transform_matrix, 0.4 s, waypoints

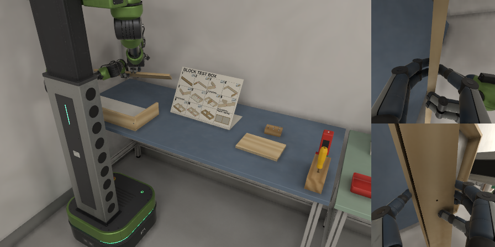R 511 133 177, -59 -18 -79, -74 -27 62, 78, tips 0 -49 145, 12 46 146, -12 46 146. L 471 176 183, 70 26 -67, 63 23 74, 8, tips 0 14 144, 12 -11 146, -12 -11 146. Base. Camera -986 -1157 905, 74 44 -50, 51 -86 -1
right matrix: 0.327 -0.737 -0.591 0.511 -0.945 -0.274 -0.181 0.133 -0.028 0.618 -0.786 0.177; gripper: 0.078; thumb: 0.000 -0.049 0.145; index: 0.012 0.046 0.146; middle: -0.012 0.046 0.146
left matrix: -0.343 0.631 0.696 0.471 0.939 0.226 0.259 0.176 0.006 0.742 -0.670 0.183; gripper: 0.008; thumb: 0.000 0.014 0.144; index: 0.012 -0.011 0.146; middle: -0.012 -0.011 0.146
base: 0.000 0.000 0.000

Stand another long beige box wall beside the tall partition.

right matrix: 0.325 -0.737 -0.593 0.510 -0.945 -0.272 -0.180 0.133 -0.029 0.619 -0.785 0.177; gripper: 0.083; thumb: 0.000 -0.052 0.145; index: 0.012 0.049 0.147; middle: -0.012 0.050 0.147
left matrix: -0.343 0.629 0.697 0.470 0.939 0.225 0.259 0.176 0.006 0.744 -0.668 0.184; gripper: 0.000; thumb: 0.000 -0.022 0.119; index: 0.012 0.019 0.128; middle: -0.012 0.022 0.127
